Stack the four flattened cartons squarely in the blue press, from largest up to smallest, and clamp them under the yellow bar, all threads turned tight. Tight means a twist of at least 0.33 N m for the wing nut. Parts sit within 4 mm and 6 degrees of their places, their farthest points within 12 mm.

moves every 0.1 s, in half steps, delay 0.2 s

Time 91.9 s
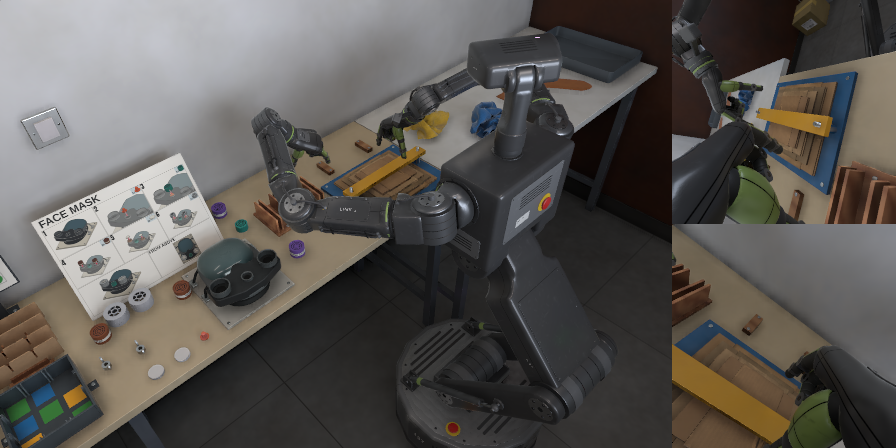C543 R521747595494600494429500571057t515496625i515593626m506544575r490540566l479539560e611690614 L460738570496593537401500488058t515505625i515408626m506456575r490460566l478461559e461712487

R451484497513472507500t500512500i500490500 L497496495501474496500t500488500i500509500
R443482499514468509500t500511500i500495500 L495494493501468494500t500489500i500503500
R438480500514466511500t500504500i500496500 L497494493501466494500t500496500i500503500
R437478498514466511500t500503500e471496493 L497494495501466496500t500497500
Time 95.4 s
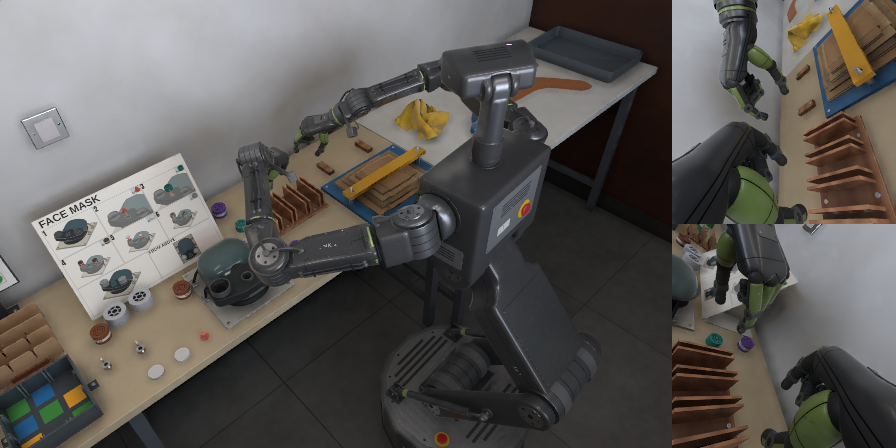C543 R454735577467594509406468489031t515515624i515578625m506544575r490540566l478539560e564689602 L433735546476594524455512412031t515484625i515422626m506456574r490460567l479461560e445714444

B516560547
B517561548
R502498498 B517563549
B517563550
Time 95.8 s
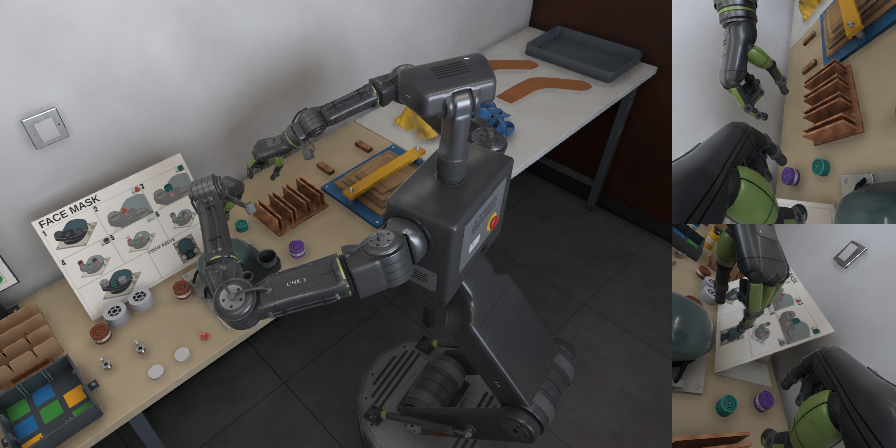C543 R422735548466594505408468477031t515515624i515578625m506544575r490540566l478539560e528689587 L405735514473594521467512406031t515484625i515422626m506456574r490460567l479461560e431714415

B517564550
B516561548
B516559546
B515556544
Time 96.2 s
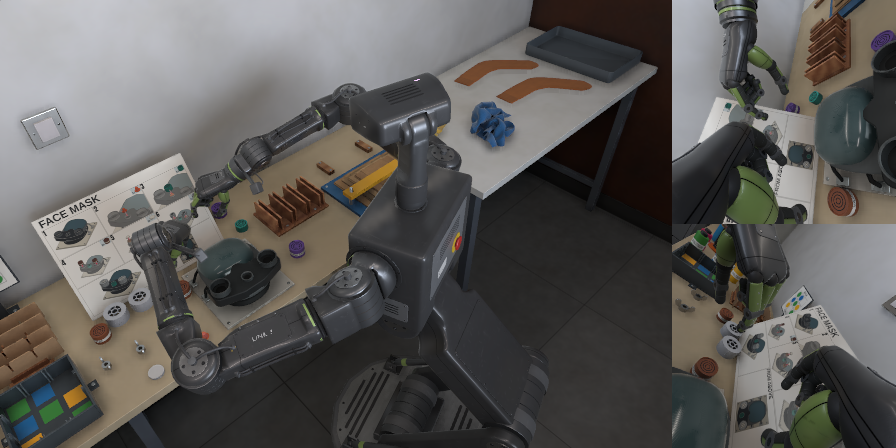C543 R390736509466594500413468463031t515515624i515578625m506544575r490540566l478539560e489689564 L378735473471594517481512402031t515484625i515422626m506456574r490460567l479461560e419714379

B514552541
B513547537
B512541532
B510535527
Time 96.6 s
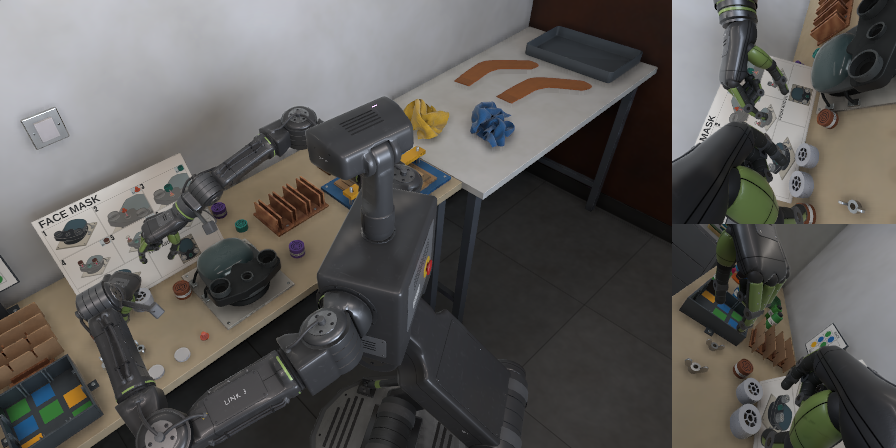C543 R367736471466594496418469452031t515515624i515578625m506544575r490540566l478539560e458689539 L360735434469594513495512401031t515484625i515422626m506456574r490460567l479461560e413714346

B508527522
B506520516
B504513510
hold
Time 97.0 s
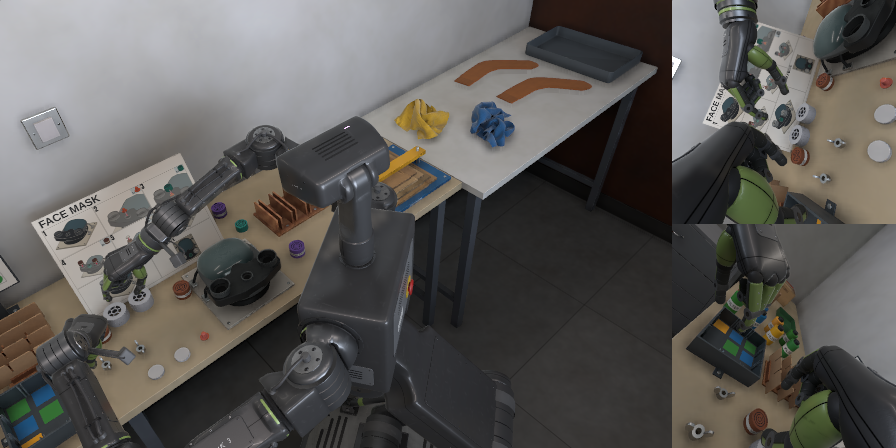C543 R356736447467594493422469445031t515515624i515578625m506544575r490540566l478539560e440689521 L351736409468594511502512401031t515484625i515422626m506456574r490460567l479461560e411714325

hold
hold
hold
hold
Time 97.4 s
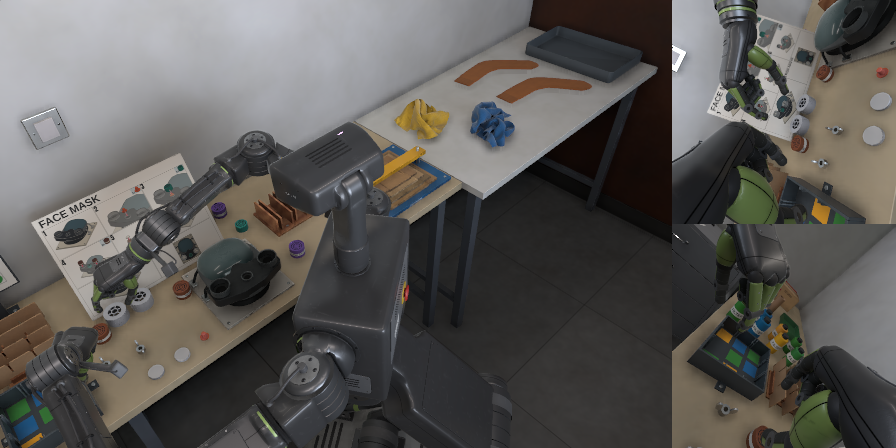C543 R353735439467594492424468444031t515515624i515578625m506544575r490540566l478539560e436689517 L349735402467594510505512401031t515484625i515422626m506456574r490460567l479461560e411714321

hold
hold
hold
hold
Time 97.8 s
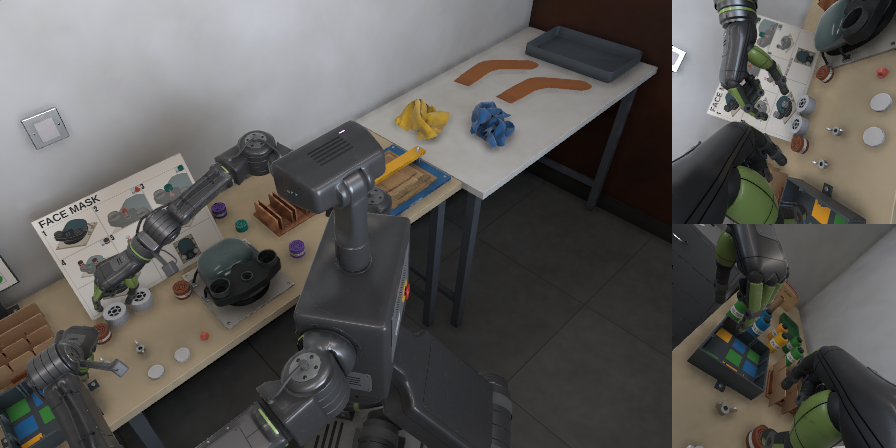C543 R353736439467594492424468444031t515515624i515578625m506544575r490540566l478539560e436689516 L349735402467594510505512401031t515484625i515422626m506456574r490460567l479461560e411714321

R503508503501500496500t500505500i500495500
R502522500502500492500
R500542498503498486500t500505500i500495500
R500558498504498480500t500504500i500497500m500500499r500500499l501500499
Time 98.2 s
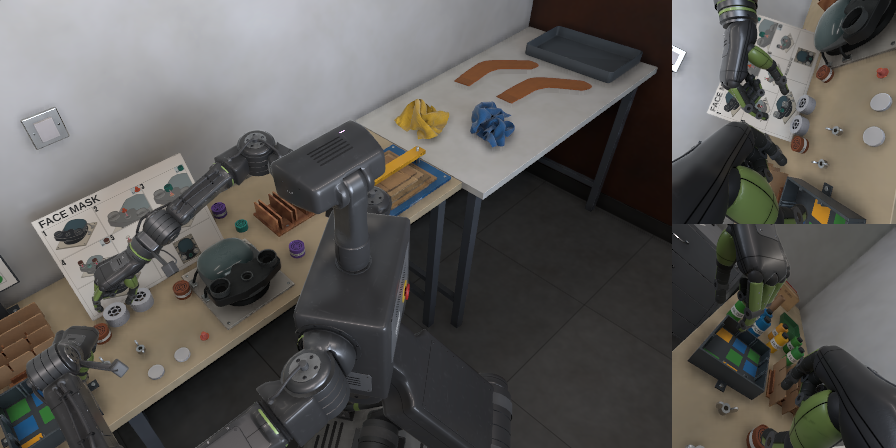C543 R353736440468594492423469444029t515516624i515577625m506544575r490540566l478539560e436689516 L349735402467594510505512401031t515484625i515422626m506456574r490460567l479461560e411714321

R502568498507498477500t500501500i500499500r500501500
R502570498508498475500t500504499i500495499r500500499
R502568498505498477500t500499500i499500500r500500501e479530467
R502564498505498479500t500499500m500500501e479528465
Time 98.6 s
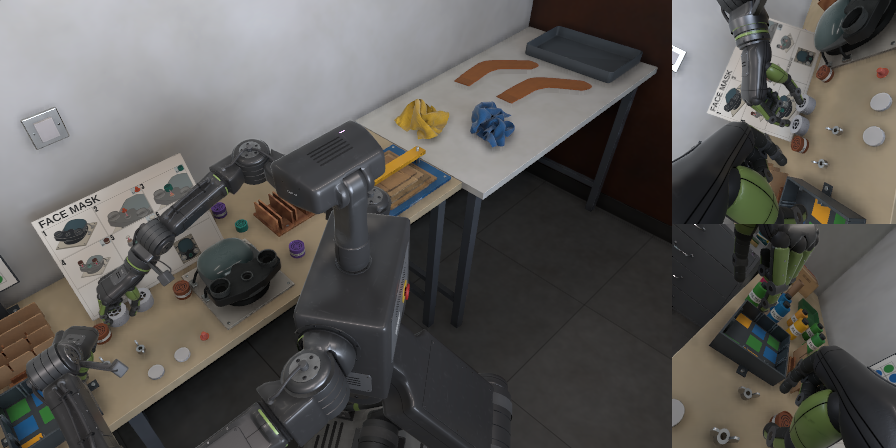C543 R353749439482598496421482442022t515521624i515573625m506544574r490540566l479539559e432693512 L349735402467594510505512401031t515484625i515422626m506456574r490460567l479461560e411714321

R502546498504498484500
R502528500502500490500
R504514501501500494500
hold
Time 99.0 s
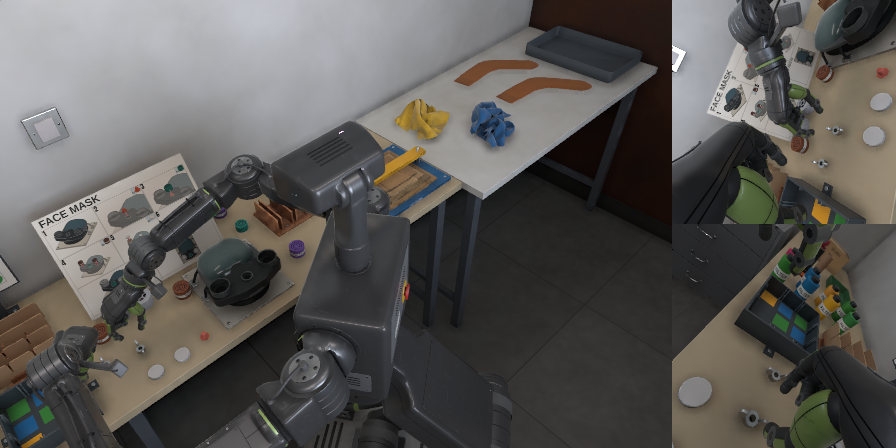C543 R354762439497600499420497440022t515521624i515573625m506543574r490540567l479539559e429699505 L349735402467594510505512401031t515484625i515422626m506456574r490460567l479461560e411714321

hold
hold
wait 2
R500496502
hold
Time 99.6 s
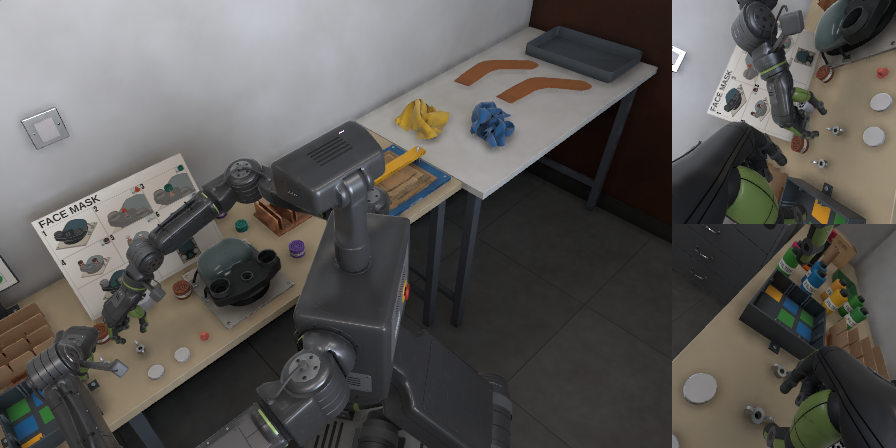C543 R354764439500600500420500440022t515521624i515573625m506543574r490540567l479539559e428700504 L349735402467594510505512401031t515484625i515422626m506456574r490460567l479461560e411714321

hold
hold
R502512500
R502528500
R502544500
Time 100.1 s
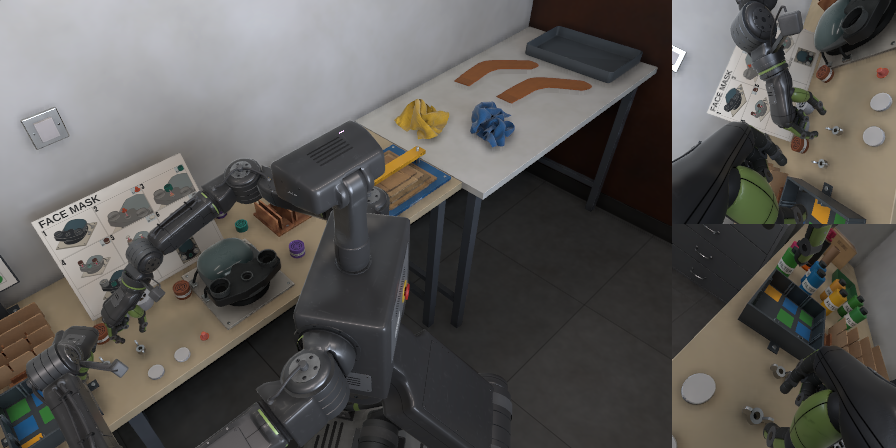C543 R353764439500600500420500440022t515521624i515573625m506543574r490540567l479539559e428700504 L349735402467594510505512401031t515484625i515422626m506456574r490460567l479461560e411714321

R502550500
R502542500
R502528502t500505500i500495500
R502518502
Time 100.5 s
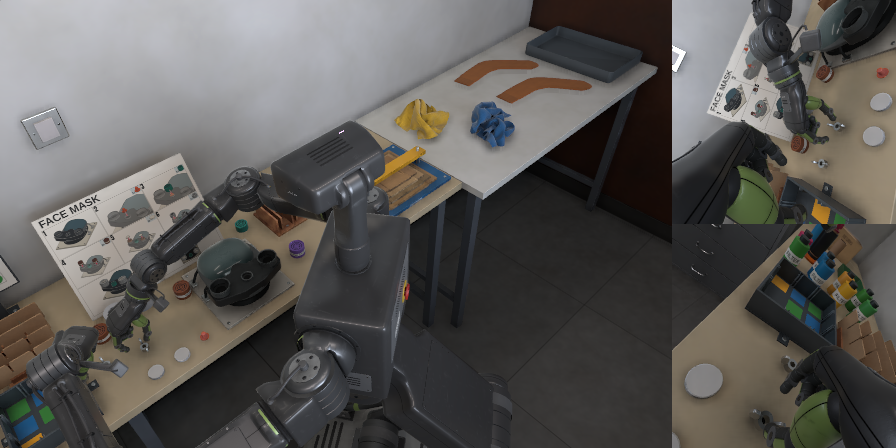C543 R353774438500600500420500440022t515521624i515573625m506543574r490540567l479539559e427706503 L349735402467594510505512401031t515484625i515422626m506456574r490460567l479461560e411714321

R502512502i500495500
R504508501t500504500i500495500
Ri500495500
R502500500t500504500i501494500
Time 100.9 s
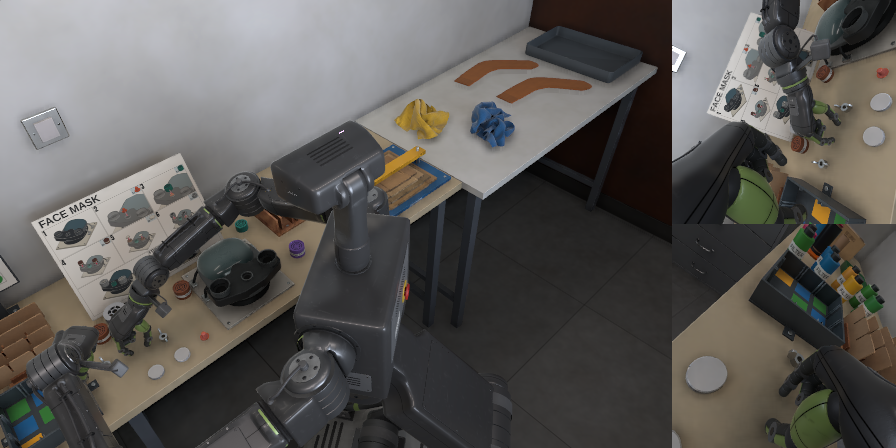C543 R353779438500600500420500440015t515526624i515568626m506543574r490540567l479539559e427709502 L349735402467594510505512401031t515484625i515422626m506456574r490460567l479461560e411714321

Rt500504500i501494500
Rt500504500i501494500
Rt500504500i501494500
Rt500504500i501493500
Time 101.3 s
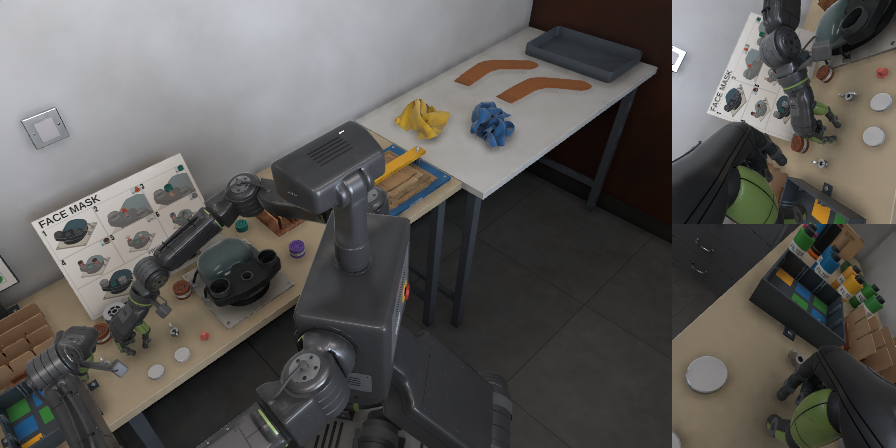C543 R353779438500600500420500440007t515531624i516562626m506543574r490540567l479539559e427709502 L349735402467594510505512401031t515484625i515422626m506456574r490460567l479461560e411714321

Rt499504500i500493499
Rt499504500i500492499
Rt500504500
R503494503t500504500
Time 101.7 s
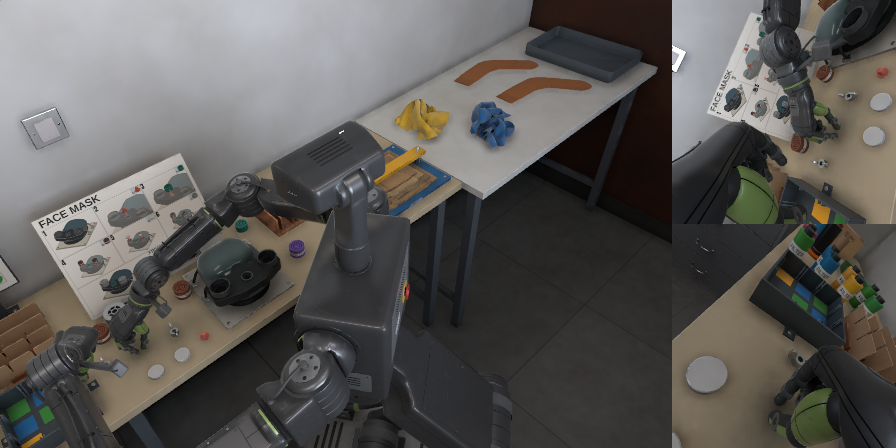C543 R353779438500600500420500440000t515535624i516555626m506544575r490540567l479539559e427709502 L349735402467594510505512401031t515484625i515422626m506456574r490460567l479461560e411714321

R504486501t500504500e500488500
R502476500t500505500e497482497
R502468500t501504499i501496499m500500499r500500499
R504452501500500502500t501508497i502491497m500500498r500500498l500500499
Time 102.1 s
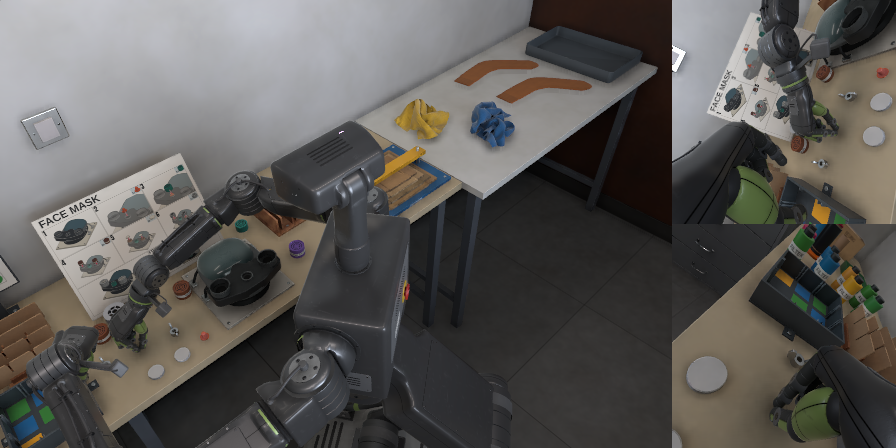C543 R353778438500600500420500440000t515539625i517552626m506544575r490540567l479539559e427708502 L349735402467594510505512401031t515484625i515422626m506456574r490460567l479461560e411714321

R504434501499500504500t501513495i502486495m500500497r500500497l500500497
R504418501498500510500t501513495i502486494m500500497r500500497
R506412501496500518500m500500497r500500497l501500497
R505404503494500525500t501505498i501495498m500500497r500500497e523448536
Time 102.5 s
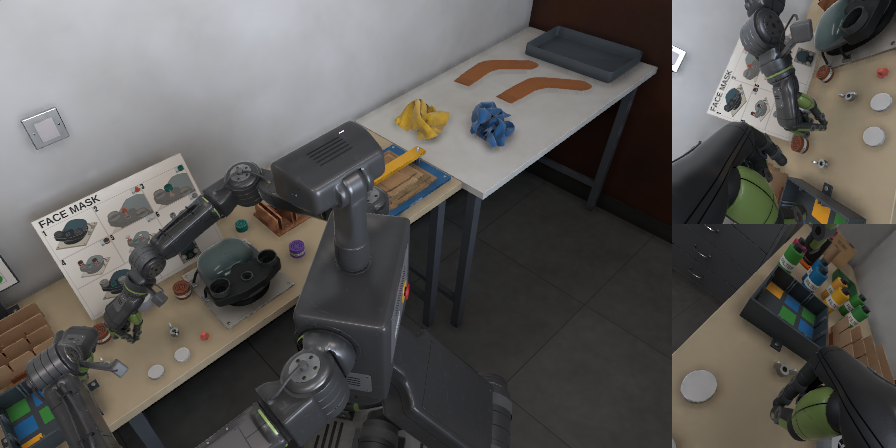C543 R353766438498600499420498440000t514541624i517550625m506544572r490540564l479539557e428702504 L349735402467594510505512401031t515484625i515422626m506456574r490460567l479461560e411714321

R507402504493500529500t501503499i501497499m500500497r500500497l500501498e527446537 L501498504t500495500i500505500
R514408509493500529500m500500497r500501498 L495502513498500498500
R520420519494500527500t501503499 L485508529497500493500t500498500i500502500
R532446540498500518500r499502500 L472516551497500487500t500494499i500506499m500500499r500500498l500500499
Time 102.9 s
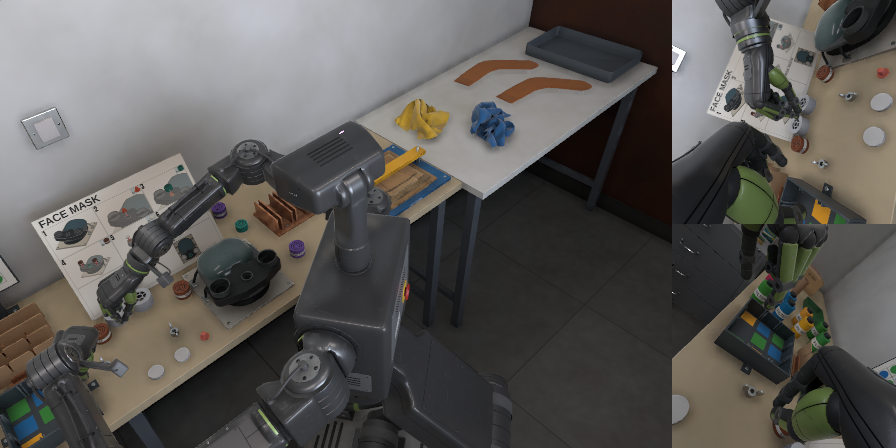C543 R353748439481598496422483440000t514540624i517551625m506544569r491540561l479539555e432691511 L349735402467594510505512401029t515483625i515423626m506456574r490460567l479461560e411714321

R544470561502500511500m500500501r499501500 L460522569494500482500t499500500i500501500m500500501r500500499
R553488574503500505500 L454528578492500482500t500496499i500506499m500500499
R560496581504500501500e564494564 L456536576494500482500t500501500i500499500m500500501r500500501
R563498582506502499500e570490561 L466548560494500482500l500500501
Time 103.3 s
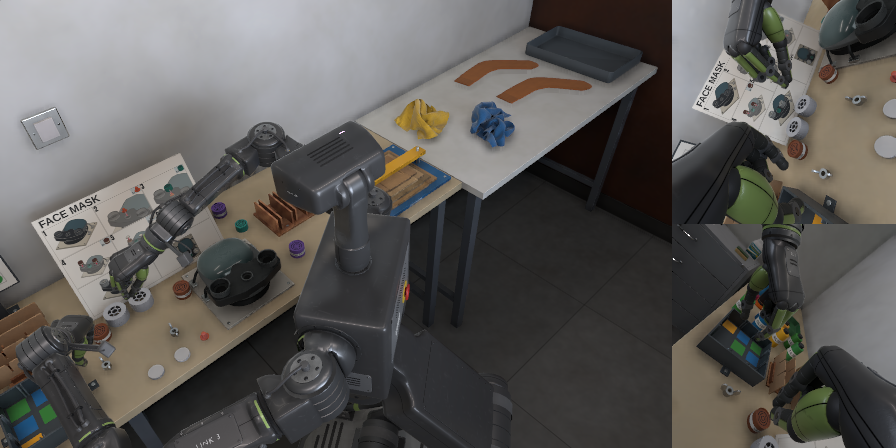C543 R359736446467594494425470441000t515540624i517551625m506544567r490541560l479540554e441687523 L343739412477597507506509401021t515478624i515428625m506457574r490460565l479461559e403714334

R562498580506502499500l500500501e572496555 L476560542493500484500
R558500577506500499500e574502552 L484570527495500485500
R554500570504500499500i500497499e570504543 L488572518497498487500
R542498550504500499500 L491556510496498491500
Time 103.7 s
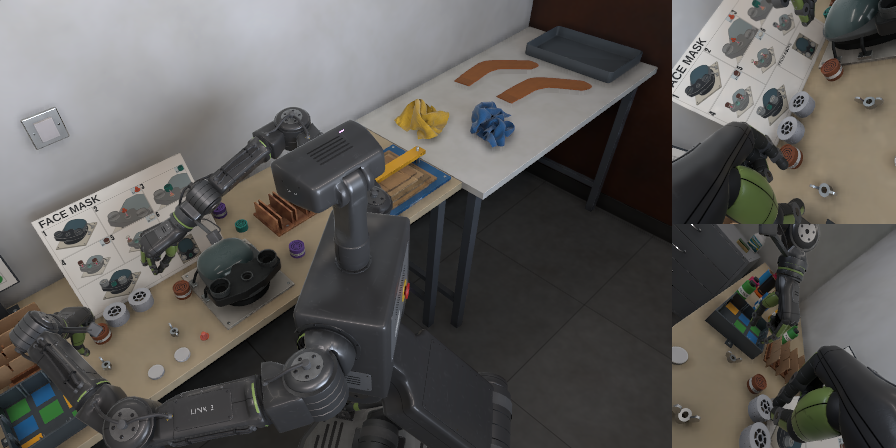C543 R373735467465594499425471440000t515540624i517551625m506544568r490541560l478540555e457687537 L335752426493600502506502400022t515479624i516428625m506457575r490460566l478461560e397714356

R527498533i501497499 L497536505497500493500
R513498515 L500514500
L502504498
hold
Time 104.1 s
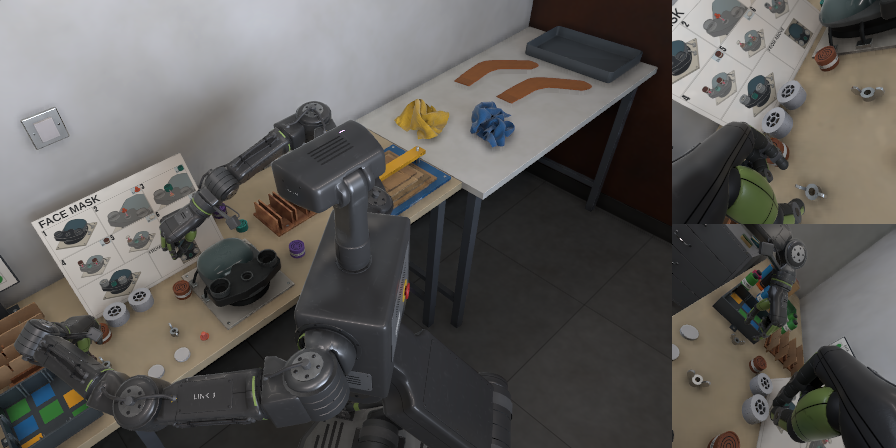C543 R381735477465594501425473440000t515540624i517551626m506544568r490541560l478540555e470688544 L334764428500600500507500400022t515479624i516427625m506457575r490460566l478461560e397717367

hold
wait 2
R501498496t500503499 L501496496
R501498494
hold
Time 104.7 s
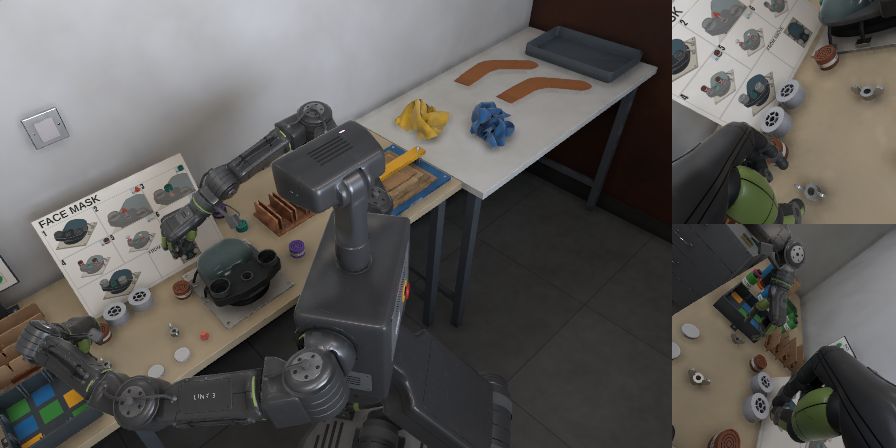C543 R381735477466594501425473440000t515540624i518551626m506544568r490541560l478540555e470688544 L334764428500600500507500400022t515479624i516427625m506457575r490460566l478461560e397717367

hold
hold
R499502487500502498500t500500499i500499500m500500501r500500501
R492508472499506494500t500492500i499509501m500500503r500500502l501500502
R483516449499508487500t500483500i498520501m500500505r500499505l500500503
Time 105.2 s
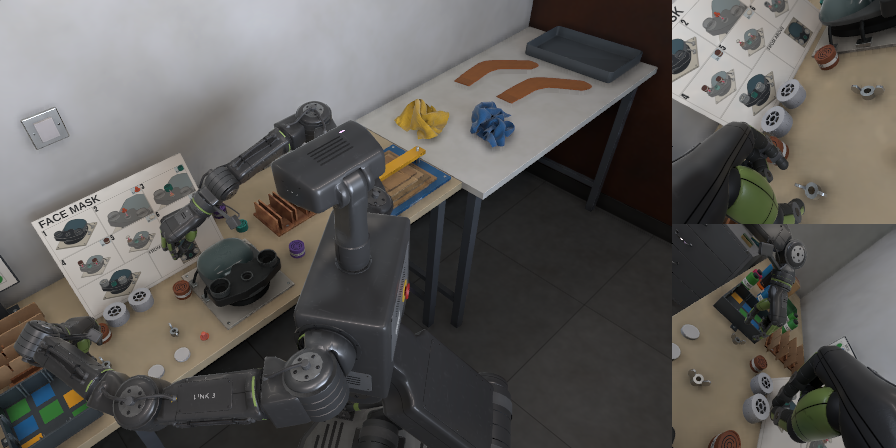C543 R381735477466594501425473440000t515540624i518551626m506544568r490541560l478540555e470688544 L333764428500600500507500400022t515479624i516427625m506457575r490460566l478461560e397717368

R477522431498512483500t500482501i498521500m500500505r500499505
R474528422496514481500i498514498r500499503l500500502e420490445
R476530425496512481500t500495500
R483532441498510483500
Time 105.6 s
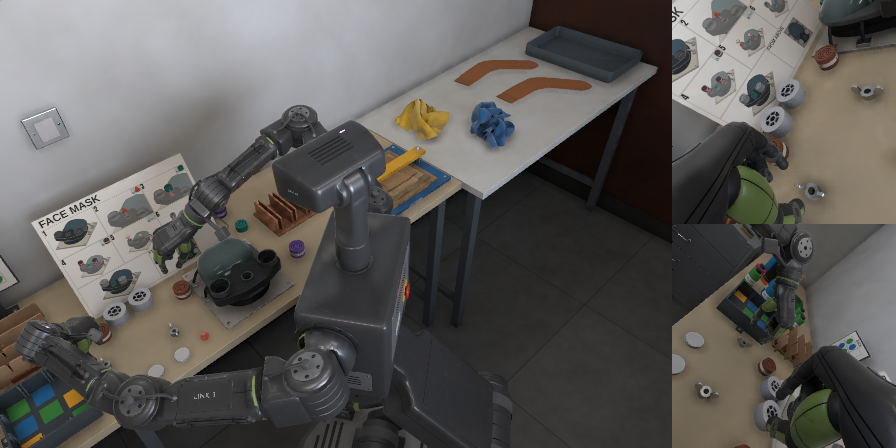C543 R378739467474597502419479445015t515525624i516567627m506544573r490540565l478540558e459687538 L333764428500600500507500400022t515479624i516427625m506457575r490460566l478461560e397717368

R489536459499510485500l501499501
R493540476498508489500 L504498499
R497544487498506491500
R498544491498506491500
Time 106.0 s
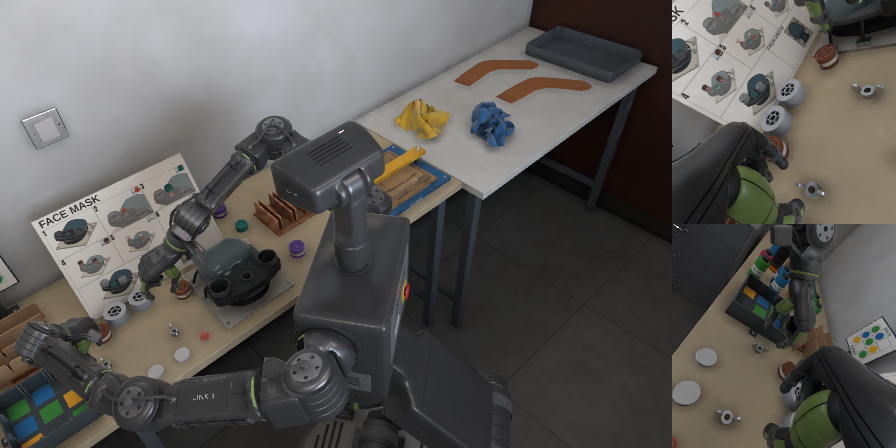C543 R374747454488599502413490452023t515521624i515573626m506544574r490540566l478540559e445687527 L333764428500600500507500400022t515479624i516427625m506457575r490460566l478461560e397717367

R498544491500506492500
R498542491500506492500e482516481
R497536493499506494500
R499526494499504496500
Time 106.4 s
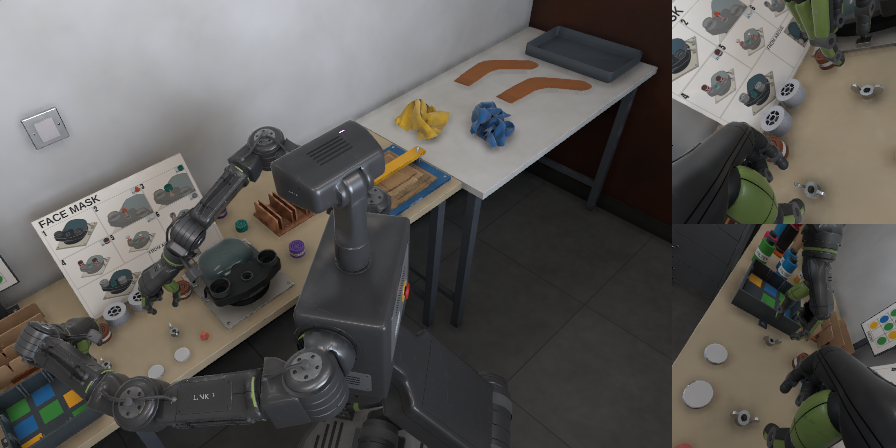C543 R373757452495600501410496456023t515521624i515573626m506544574r490540566l479539559e441692523 L333764428500600500507500400022t515479624i516427625m506457575r490460566l478461560e397717367

R501518496499502496500
R500508498
hold
hold
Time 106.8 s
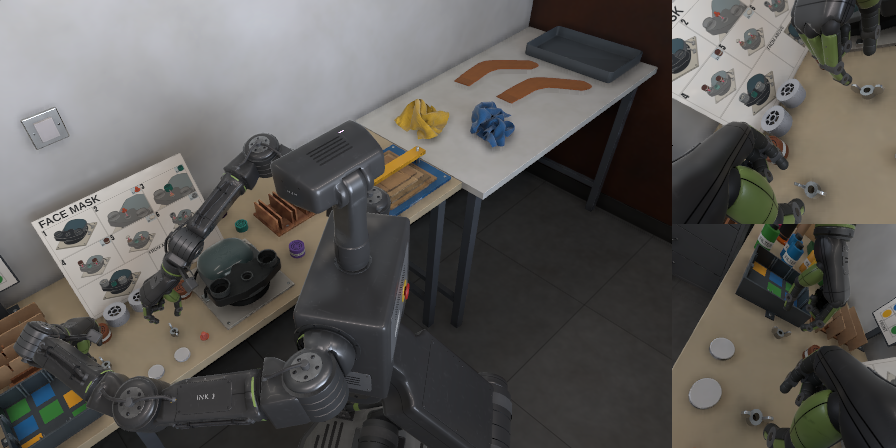C543 R372764451500600500409500459023t515521624i515573626m506544574r490540566l479539559e438695521 L333764428500600500507500400022t515479624i516427625m506457575r490460566l478461560e397717367

Rt500501500
R502500500 L502500498
R502512500 L504512499
R502528500 L504526499
R502542500 L504542499
